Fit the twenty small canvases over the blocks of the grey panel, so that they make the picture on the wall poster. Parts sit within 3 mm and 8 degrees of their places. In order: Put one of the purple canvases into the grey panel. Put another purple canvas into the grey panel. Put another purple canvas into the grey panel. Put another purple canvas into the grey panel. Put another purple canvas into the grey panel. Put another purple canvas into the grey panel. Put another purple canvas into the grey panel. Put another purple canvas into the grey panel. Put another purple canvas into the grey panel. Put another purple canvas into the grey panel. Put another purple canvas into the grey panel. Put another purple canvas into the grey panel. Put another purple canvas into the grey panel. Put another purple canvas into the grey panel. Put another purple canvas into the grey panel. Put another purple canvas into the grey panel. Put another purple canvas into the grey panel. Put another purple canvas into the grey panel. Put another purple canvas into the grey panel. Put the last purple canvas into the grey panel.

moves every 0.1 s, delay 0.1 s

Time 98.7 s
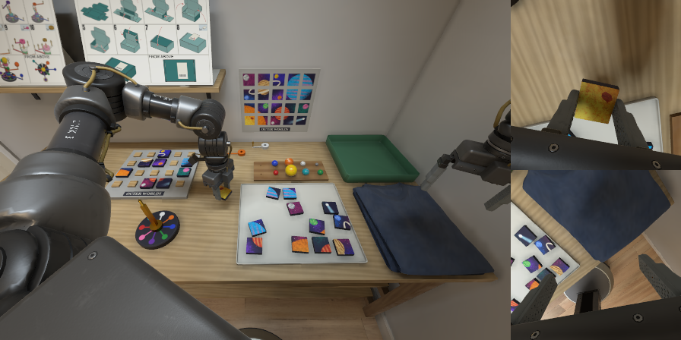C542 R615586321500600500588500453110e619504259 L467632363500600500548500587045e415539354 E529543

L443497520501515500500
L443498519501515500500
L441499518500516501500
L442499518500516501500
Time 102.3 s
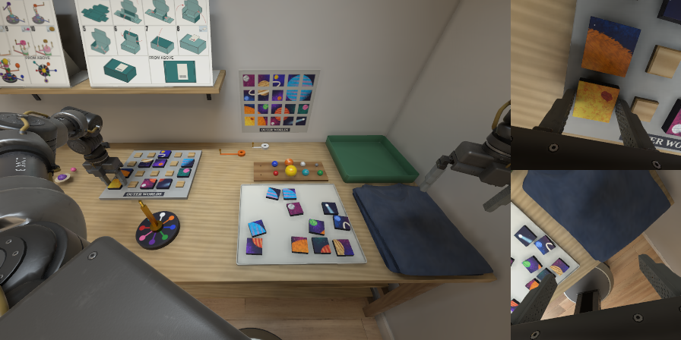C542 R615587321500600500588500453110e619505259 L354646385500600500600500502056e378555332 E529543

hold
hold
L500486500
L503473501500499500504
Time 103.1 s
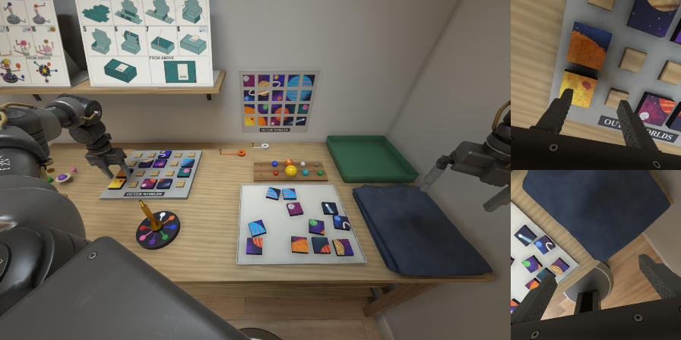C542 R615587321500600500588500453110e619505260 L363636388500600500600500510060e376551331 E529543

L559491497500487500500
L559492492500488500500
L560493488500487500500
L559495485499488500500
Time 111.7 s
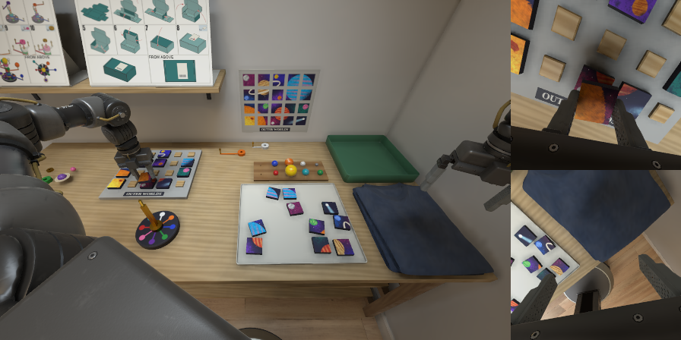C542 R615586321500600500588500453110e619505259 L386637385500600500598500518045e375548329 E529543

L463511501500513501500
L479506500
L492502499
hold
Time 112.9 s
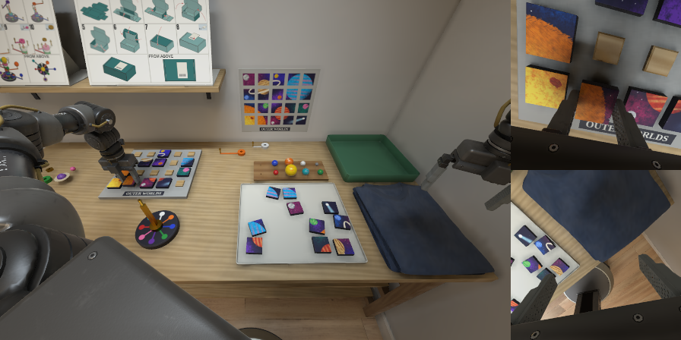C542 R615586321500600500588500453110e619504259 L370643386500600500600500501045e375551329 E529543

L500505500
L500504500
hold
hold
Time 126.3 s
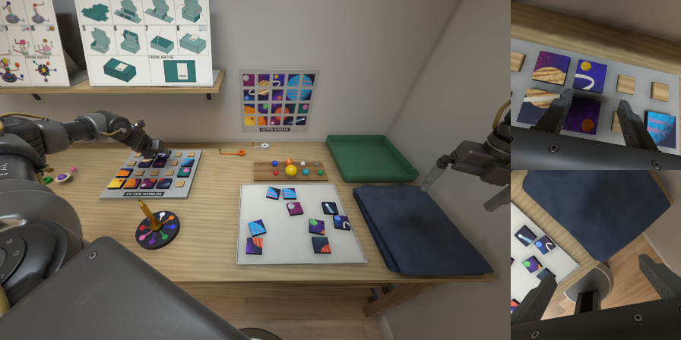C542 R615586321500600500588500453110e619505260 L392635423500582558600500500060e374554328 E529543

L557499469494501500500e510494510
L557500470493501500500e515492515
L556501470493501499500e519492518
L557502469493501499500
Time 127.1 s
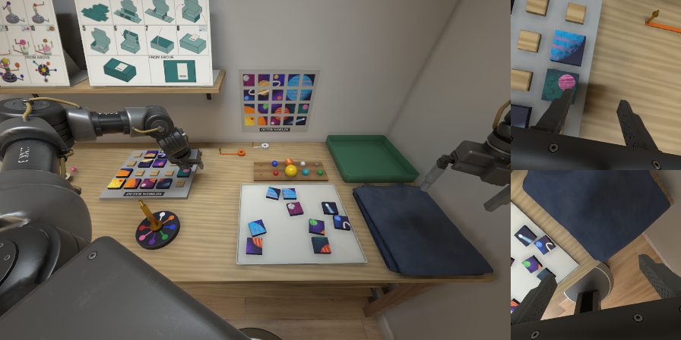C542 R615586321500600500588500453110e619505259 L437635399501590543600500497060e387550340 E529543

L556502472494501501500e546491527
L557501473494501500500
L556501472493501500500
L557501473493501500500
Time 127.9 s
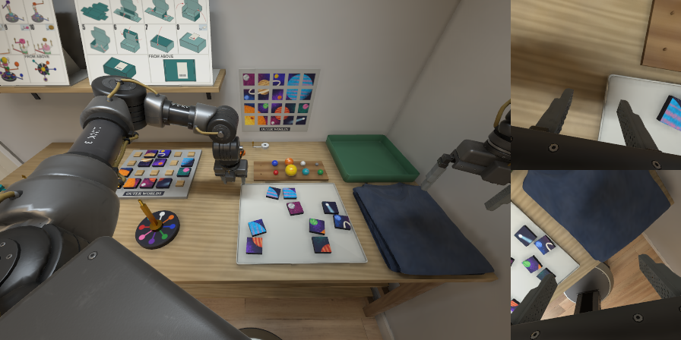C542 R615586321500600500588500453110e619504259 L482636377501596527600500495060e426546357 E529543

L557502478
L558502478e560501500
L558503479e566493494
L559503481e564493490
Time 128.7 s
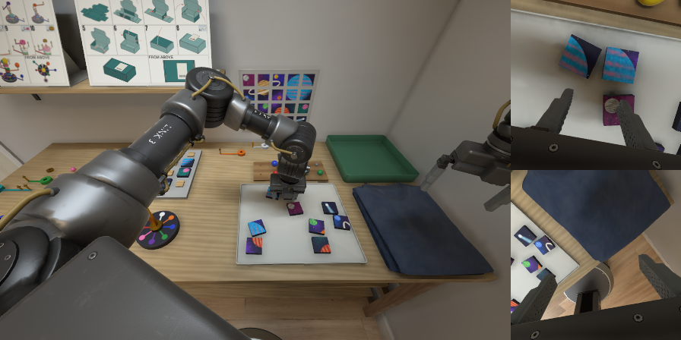C542 R615586321500600500588500453110e619505260 L528638361501597524600500495060e475542354 E529543

L561505490
L560505494
L560506498
L551506503
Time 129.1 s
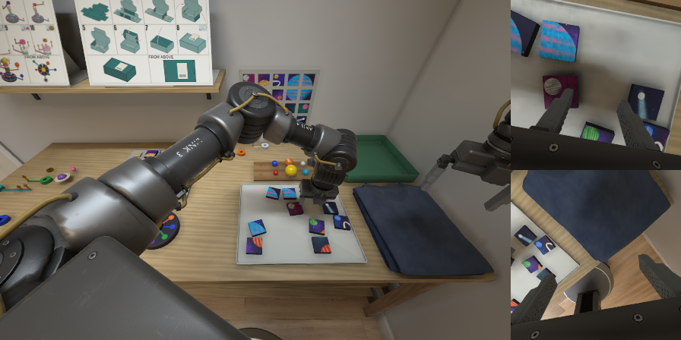C542 R615586321500600500588500453110e619505259 L550640358501597524600500494060e497547344 E529543

L540505506
L523503505
L509500503
hold
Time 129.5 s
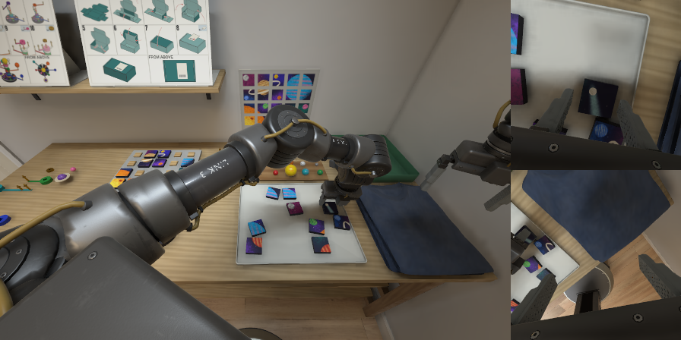C542 R615586321500600500588500453110e619505260 L569642358501597524600500494060e513553331 E529543

L499500501
hold
hold
L500506499500499500500
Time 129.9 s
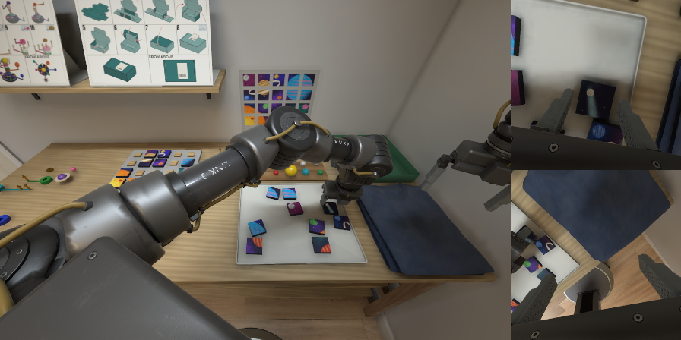C542 R615586321500600500588500453110e619505259 L570642359501597524600500494060e513553331 E529543

L500511499
L499514499
L500512500
L500510500
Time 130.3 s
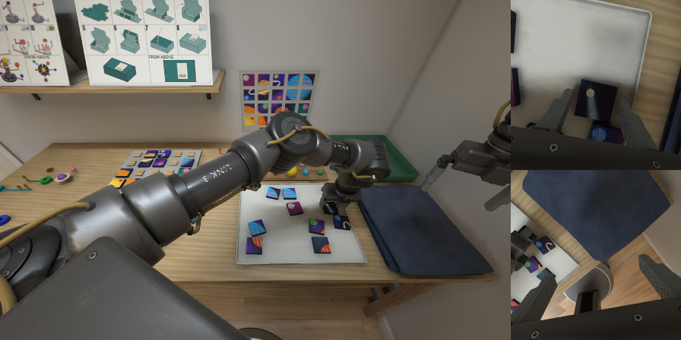C542 R615586321500600500588500453110e619505260 L570645359501597524600500495060e514555330 E529543

L500507500
hold
hold
hold
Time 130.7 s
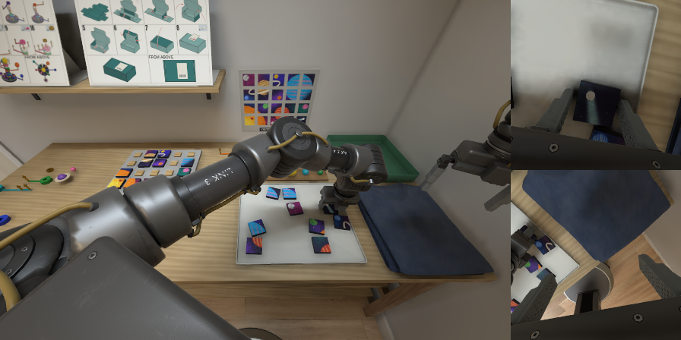C542 R615586321500600500588500453110e619505260 L570649359501597524600500495060e514558330 E529543

L500500500500500500483
hold
hold
hold
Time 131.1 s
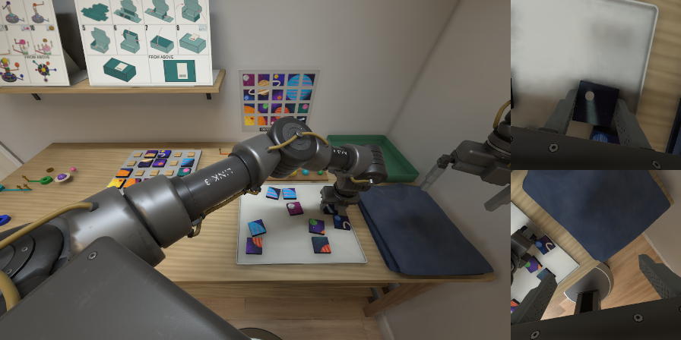C542 R615586321500600500588500453110e619505260 L570649359501597524600500495048e514558330 E529543

hold
hold
L500486500500500500496
L497474501500501500500
L482469504500506500500
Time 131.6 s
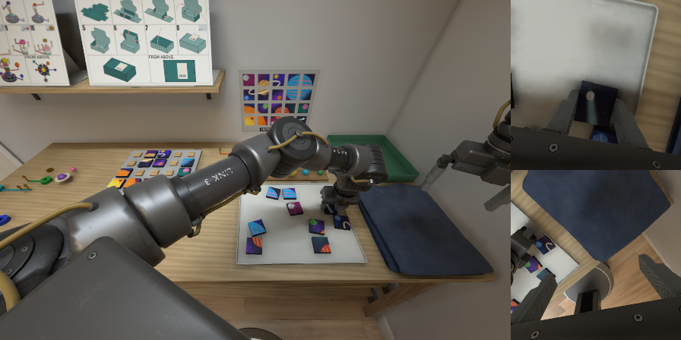C542 R615586321500600500588500453110e619505259 L570647359501597524600500495045e514557330 E529543

L465477506500511500500e459469536
L451482510499514500500
L446486511499515500500
L444489511499516500500
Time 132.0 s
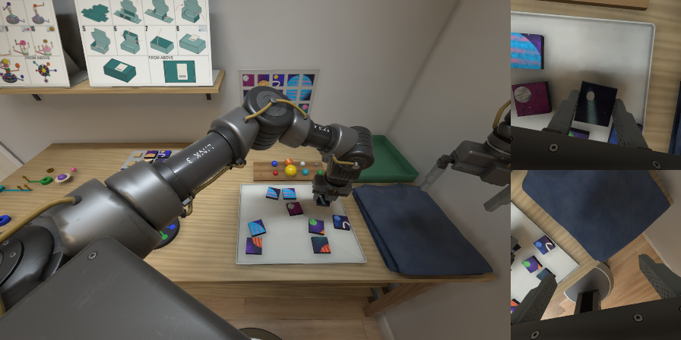C542 R615586321500600500588500453110e619505260 L559638361504597525599500483045e500545342 E529543

L445491510500516500500
L444492511500516501500
L443493511499515501500e440487518
L443495511499515500500e438488514
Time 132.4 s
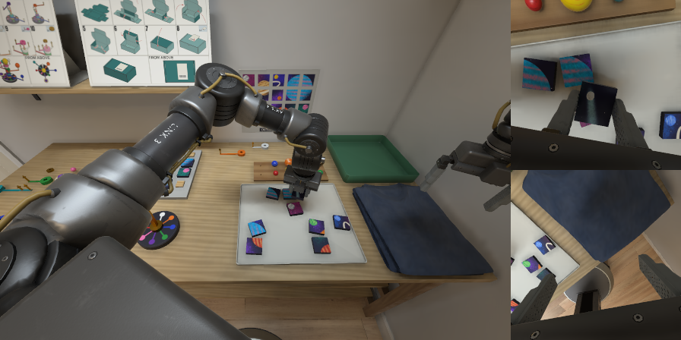C542 R615586321500600500588500453110e619505259 L539634365509597523593500464045e476539353 E529543

L443496511499515500500
L443497511500516500500
L443497511500516501500
L444498510500515500500
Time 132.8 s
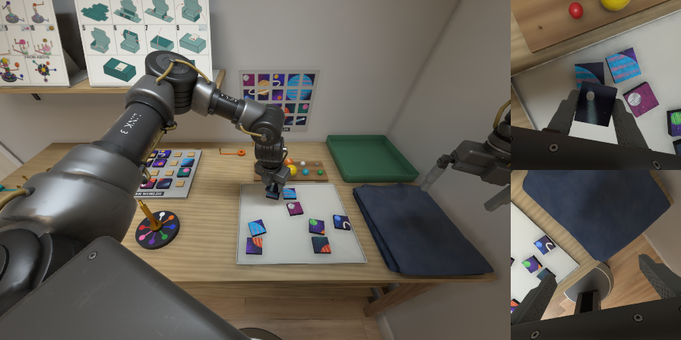C542 R615586321500600500588500453110e619505259 L514631370514597520582500443045e450535358 E529543

L444499510499515500500
L443500511500516500500
L444500511500516500500
L443501511500516501500e440511484
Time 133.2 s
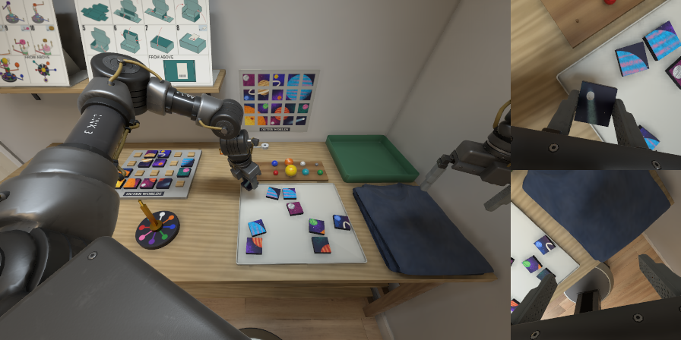C542 R615586321500600500588500453110e619505259 L494631373518597517570500429045e425536356 E529543

L444501510500515501500e444511481
L443502511500515500500e448508478
L444504510500515500500e453510477
L444504511500516500500e456513476
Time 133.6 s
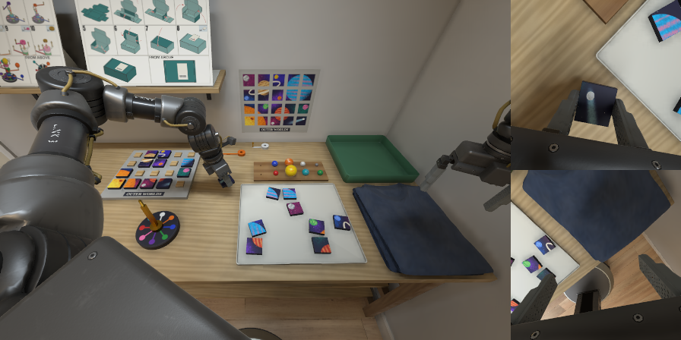C542 R615586321500600500588500453110e619505259 L469632378521597513551500414045e402540348 E529543

L443505510500516501500e462515477
L444506510500516501500e469512479
L443508510500516501500
L446510510500516500500
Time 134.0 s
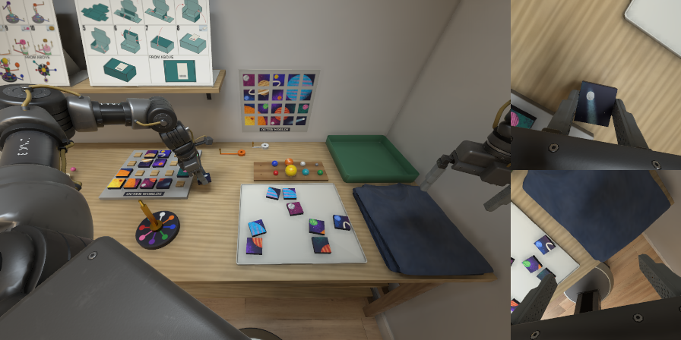C542 R615586321500600500588500453110e619505259 L446634382523597508531500405045e386545339 E529543

L447512510500515500500
L454513509500515500500
L464512506500515500500
L480508503500510501500
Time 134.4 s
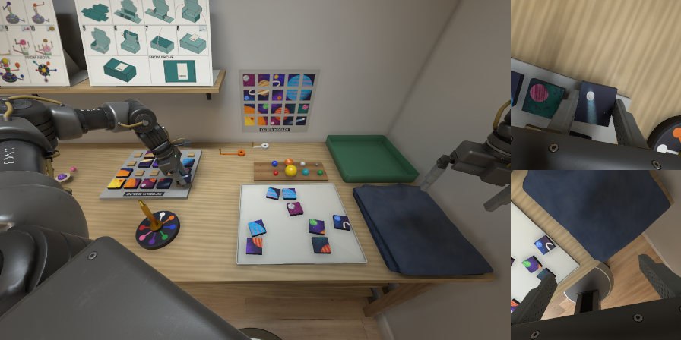C542 R615586321500600500588500453110e619505259 L426638385525597502511500401045e380548334 E529543

L493503501
hold
L500499500501500500500
hold
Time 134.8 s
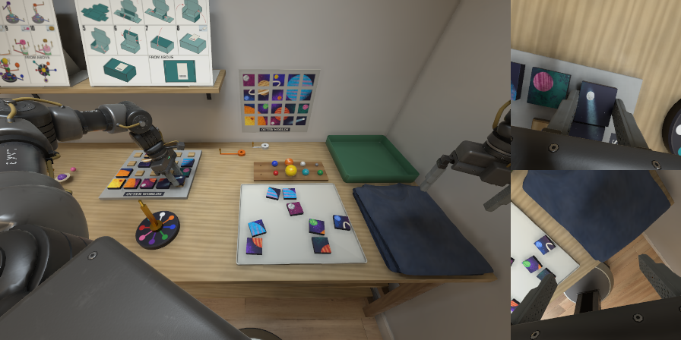C542 R615586321500600500588500453110e619505259 L420640386524597500502500400045e380549334 E529543

hold
L502502500
L503505500
L502508500
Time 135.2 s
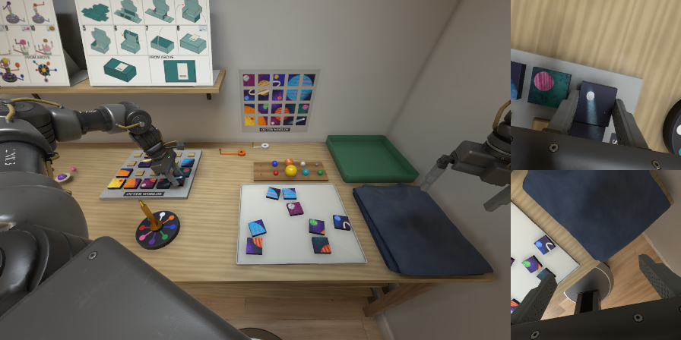C542 R615586321500600500588500453110e619505259 L420640386524597501502500400045e380549334 E529543

L500509500
L499509500
L500507500500501500512
L500504500
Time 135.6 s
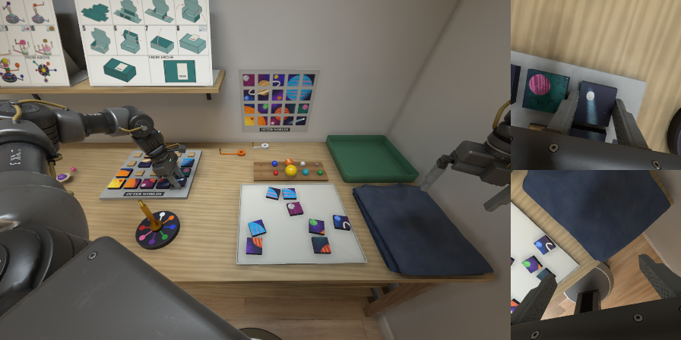C542 R615586321500600500588500453110e619505259 L421644386524597501502500400045e381550334 E529543

L500503500500500500500
hold
hold
hold
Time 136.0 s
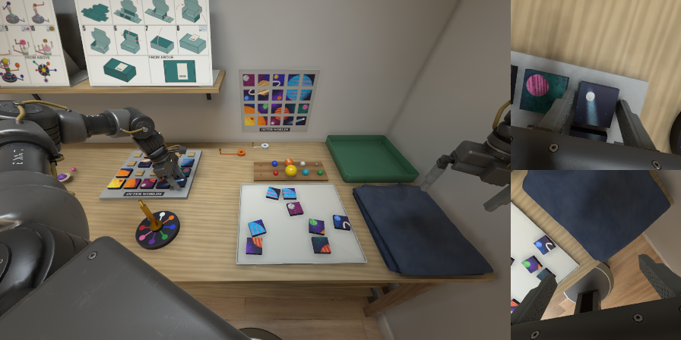C542 R615586321500600500588500453110e619505259 L421645386524597500501500400057e381550335 E529543

hold
hold
L500487500
L503474499500500500503
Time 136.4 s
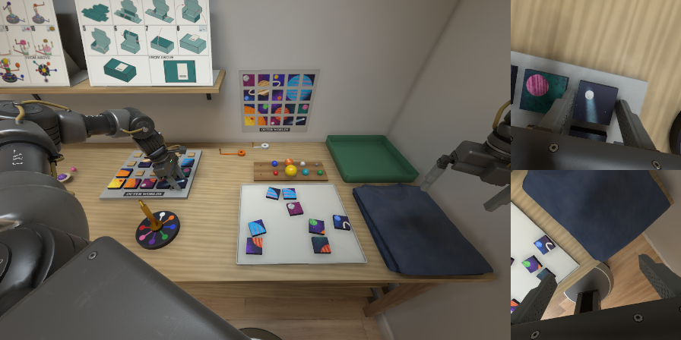C542 R615586321500600500588500453110e619505260 L421645386524597501501500400057e381550335 E529543

L519470495500501499500
L537476489
L551483485500502499500
L557487484500502498500
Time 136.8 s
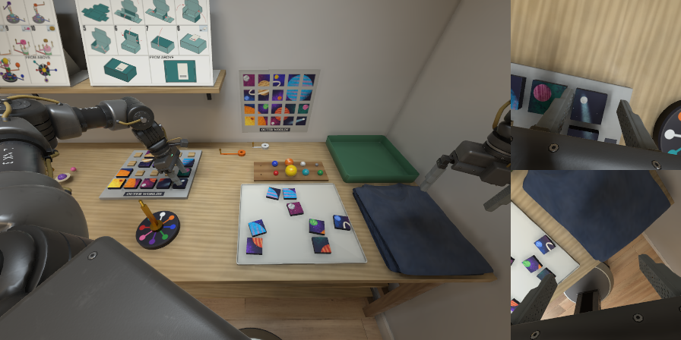C542 R615586321500600500588500453110e620505260 L428635385525597501501500400060e381548334 E529543

L558491484499502498500
L558493483499502498500
L559495483500502498500
L559496483500502498500e530493520
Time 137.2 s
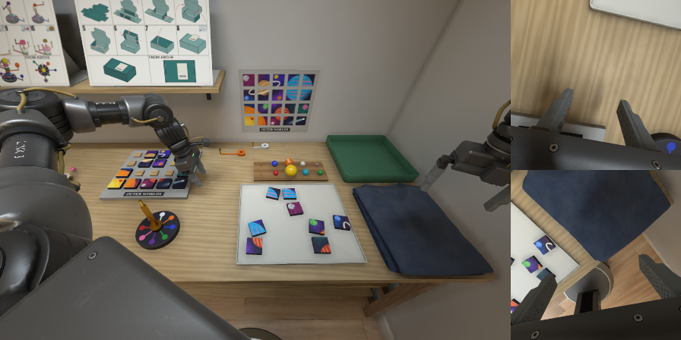C542 R615586321500600500588500453110e619505260 L450631378527596499498500400060e387546340 E529543

L559497482500502498500e532492520
L559497483500502497500
L558499483
L558500483499502498500
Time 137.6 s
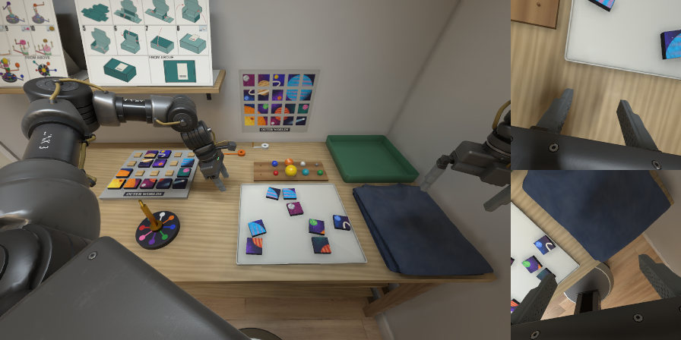C542 R615586321500600500588500453110e619505260 L474630372530596499495500400060e400543348 E529543

L558501483500502498500
L559501483500502497500
L559502483e548501514
L558502483500502498500e552499511
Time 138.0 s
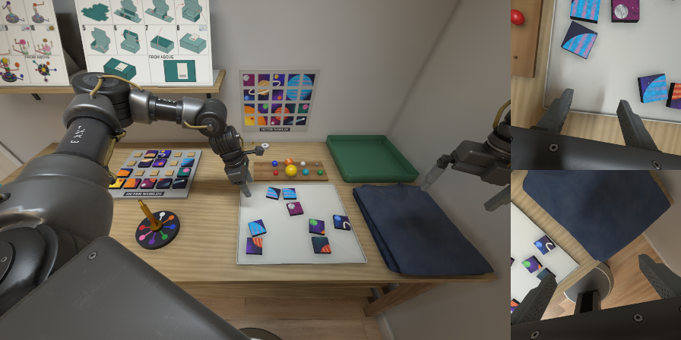C542 R615586321500600500588500453110e619505259 L497630365532595498493500400060e418544355 E529543

L559503483500502498500
L558504483500502498500
L558504483500502498500
L558505483500502498500
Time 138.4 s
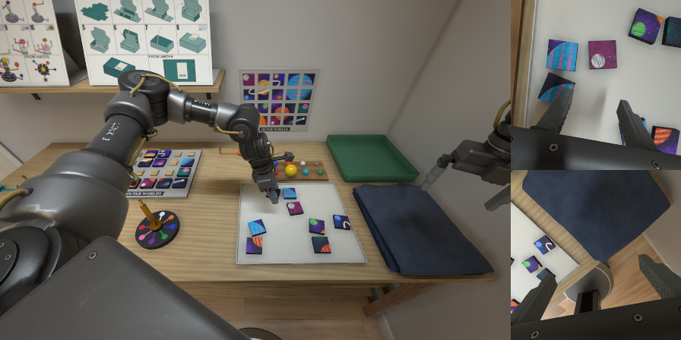C542 R615586321500600500588500453110e619504259 L520631358534594497491500400060e439544359 E529543

L557506483500501498500
L558507483500501497500
L557508483500502497500e553509490
L557509484500502498500e554507487
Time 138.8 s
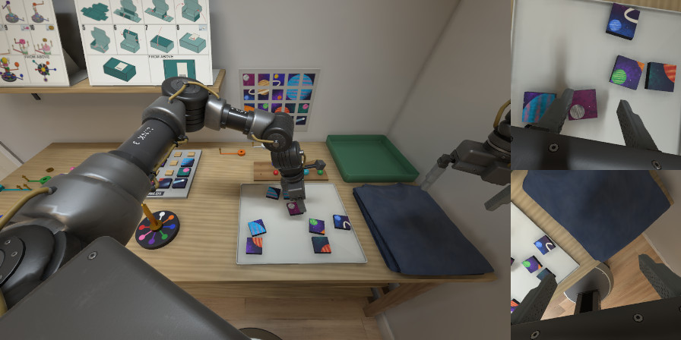C542 R615586321500600500588500453110e619504259 L541633353536593496489500401060e460548358 E529543

L557512483500502498500
L556513484500502498500
L548515486500502498500
L537512489500501498500
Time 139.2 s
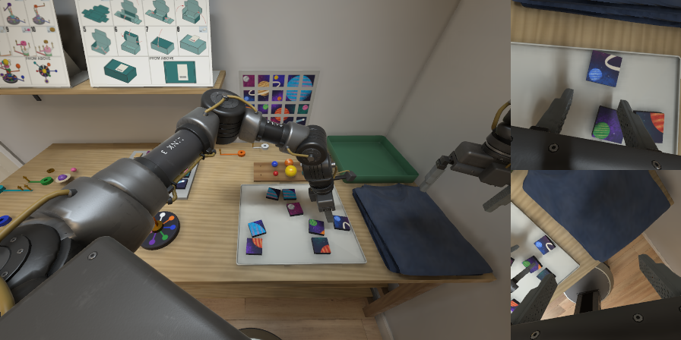C542 R615587321500600500588500453110e619505260 L566639345538592494486500401060e482553352 E529543

L520508494
L508503498
hold
hold
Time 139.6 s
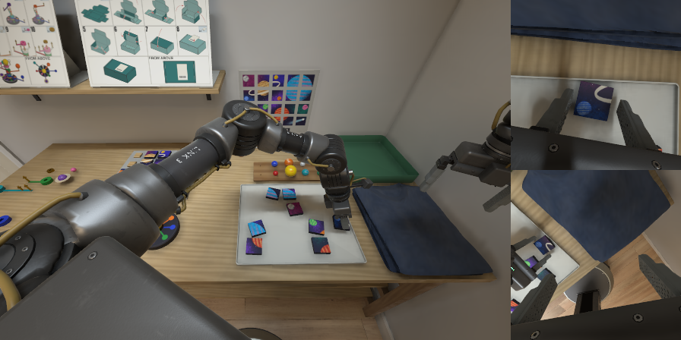C542 R615587321500600500588500453110e619505260 L576642342540592494485500401060e491557348 E529543

hold
L500505500
L500511501
L499514501
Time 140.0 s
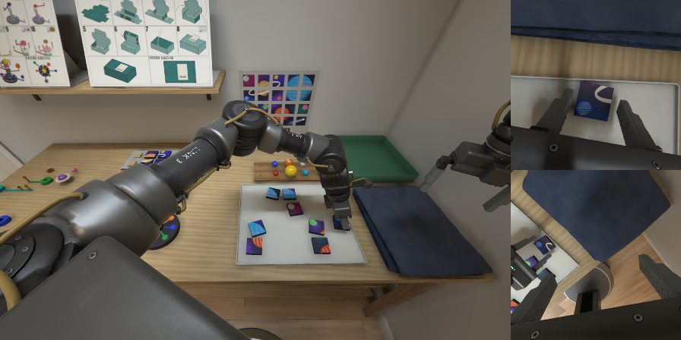C542 R615587321500600500588500453110e619505260 L577643342540591494485500401060e491557348 E529543

L499513501
L500509500
L500507499
hold
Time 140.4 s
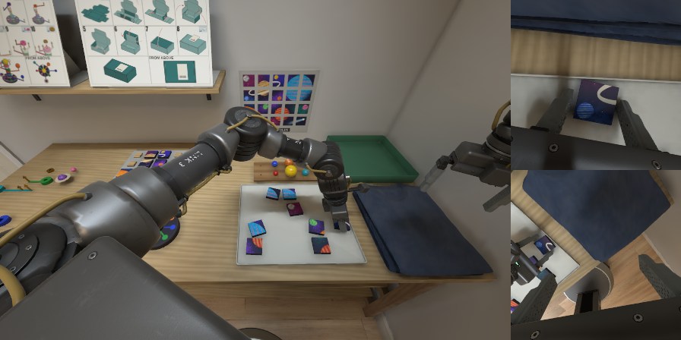C542 R615587321500600500588500453110e619505259 L576648343540591494485500401060e491561347 E529543

hold
hold
L500500501500500500483
hold
L500500500
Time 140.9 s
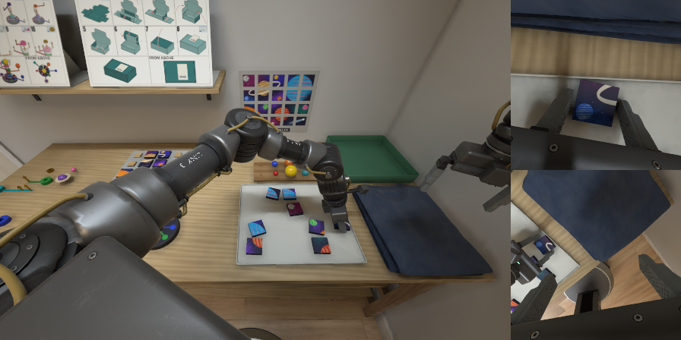C542 R615587321500600500588500453110e619505260 L576649343540591494485500401060e491561347 E529543

hold
hold
hold
L500486500
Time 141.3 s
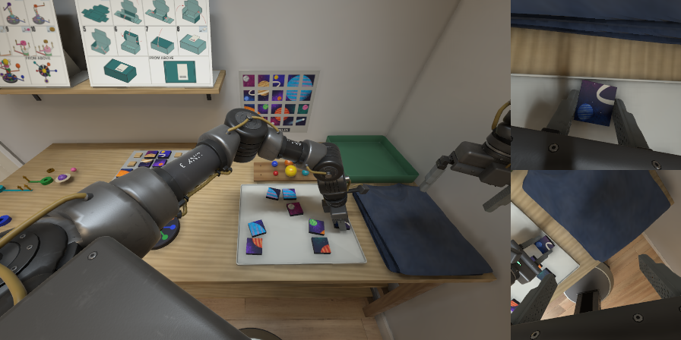C542 R615587321500600500588500453110e619505260 L576649343540591494485500401045e491561347 E529543

L497474501500499500497
L483470510500492499500
L465479519500485500500
L452485528500480500500
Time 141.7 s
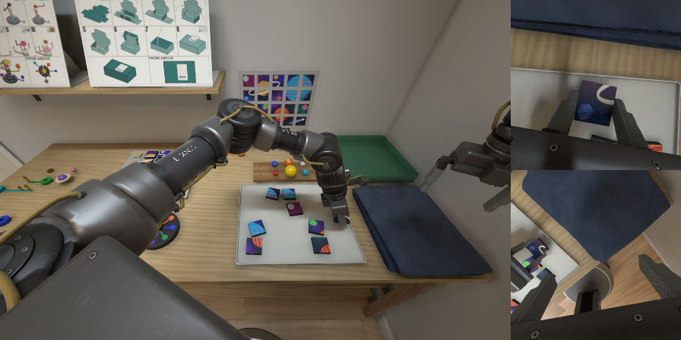C542 R615587321500600500588500453110e619505260 L572641345541591497491500400045e488556350 E529543

L448488530500479500500
L445491530500479500500
L445492528500479500500e451492513
L446492528500479500500e452491509
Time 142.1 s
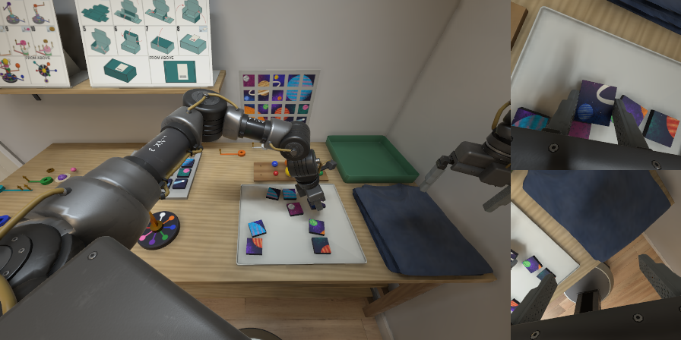C542 R615587321500600500588500453110e619505259 L551636356540591508520500402045e468553357 E529543

L446493528500479500500e452492506
L445495528500480501500
L444495528500479501500
L443497527500479501500
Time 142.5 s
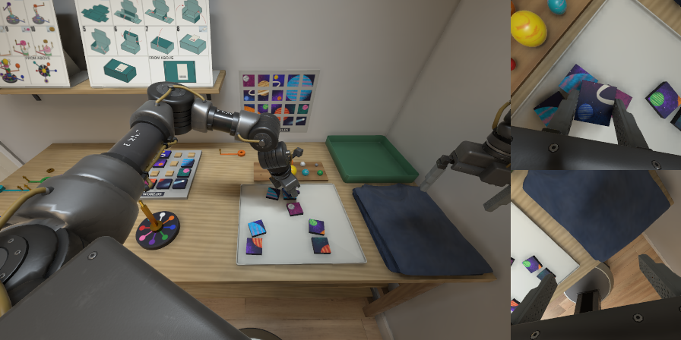C542 R615586321500600500588500453110e619505259 L532633366537591518544500410045e449550360 E529543

L443497528500479500500
L444497527500480500500
L443497526500479500500e458495493
L443497525500479500500
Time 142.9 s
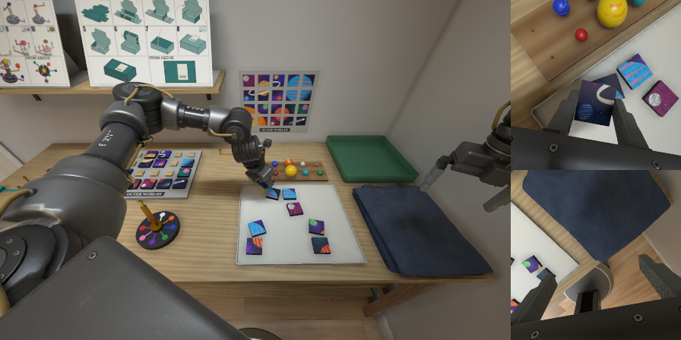C542 R615587321500600500588500453110e619505260 L507632378529591529570500429045e431550359 E529543

L443498525500479500500
L443498525500479501500
L442499525500479501500
L441499525500479500500
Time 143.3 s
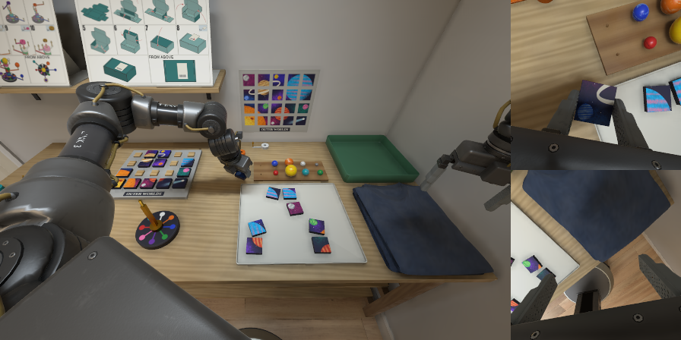C542 R615586321500600500588500453110e619505259 L484630388520591536588500452045e415548355 E529543

L442499524500479500500e469499487
L441499523500479500500e472497487
L441500522500479501500
L440501521500479501500
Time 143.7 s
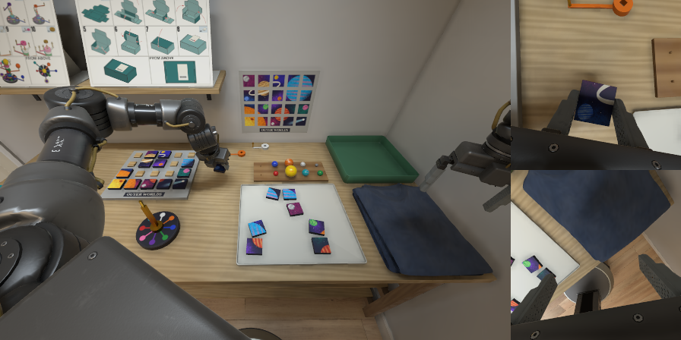C542 R615587321500600500588500453110e619505259 L464631397510591540597500476045e402549349 E529543

L442500521500481500500
L442501521500487500500
L442501520
L442501519
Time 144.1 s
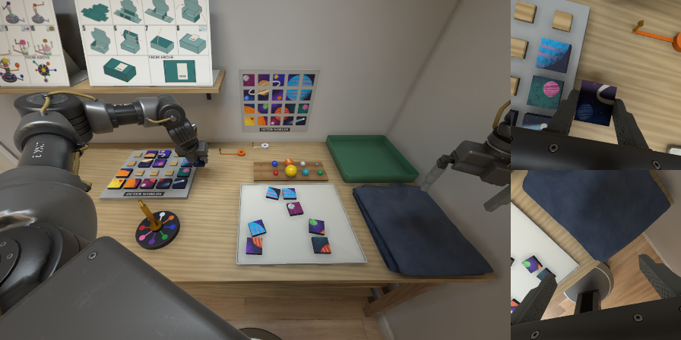C542 R615586321500600500588500453110e619505259 L440631405500592540600500500045e392549344 E529543

L442502518
L442502518
L443503517e485501486
L441503516e488501489
